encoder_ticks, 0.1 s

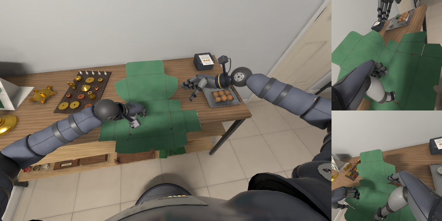R joints 44 63 -57 102 101 -37 41, 529 -184 999, -17 82 -55, 97 4 -23, 96, tips 15 -12 123, 21 101 126, 4 106 125, -13 107 122, -28 104 102. L joints 47 38 -69 114 40 -65 32, 468 58 903, -3 2 -100, -77 64 4, 55, tips 15 -12 124, 21 -81 125, 4 -82 125, -12 -82 122, -27 -85 110. Torso joints 761. Base. Head -10 55. Camera 121 -13 1462, 56 -10 -82, -17 -98 0
2552,2770,1399,3212,3194,1628,2510,96,15,-12,123,21,101,126,4,106,125,-13,107,122,-28,104,102,2583,2482,1261,3349,2500,1308,2407,55,15,-12,124,21,-81,125,4,-82,125,-12,-82,122,-27,-85,110,761,0,0,2048,1934,2675

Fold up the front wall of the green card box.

2592,2783,1335,3304,2918,1611,2704,96,15,-12,123,21,106,124,4,106,125,-13,107,122,-28,104,102,2613,2501,1235,3277,2645,1416,2181,46,15,-16,124,21,-79,125,4,-81,125,-12,-81,122,-28,-83,109,761,0,0,2048,1935,2675
